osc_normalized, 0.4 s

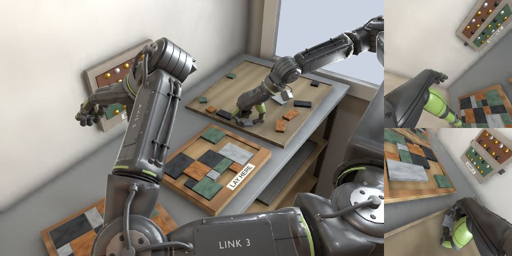R 451 -213 8, 3 3 -100, 81 59 4, 15, tips 17 25 107, 17 66 108, 6 43 74, -10 40 66, -22 39 59. L 513 259 275, 14 30 -94, -99 0 -15, 96, tips 15 12 123, 21 -106 124, 4 -106 125, -13 -107 122, -28 -104 102. Base. Camera 45 570 701, 50 -60 -63, -80 -60 -5

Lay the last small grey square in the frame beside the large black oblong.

[-0.003, 0.003, 0.056, 0.000, 0.000, 0.000, 1.00, 0.006, 0.038, -0.014, 0.006, -0.042, -0.017, 0.000, 0.000, -0.028, 0.000, 0.000, -0.029, 0.007, -0.001, -0.019, 0.000, 0.000, 0.000, 0.000, 0.000, 0.000, -1.00, 0.000, 0.000, 0.000, 0.000, 0.000, 0.000, 0.000, 0.000, 0.000, 0.000, 0.000, 0.000, 0.000, 0.000, 0.000, 0.000, 0.000, 0.000]
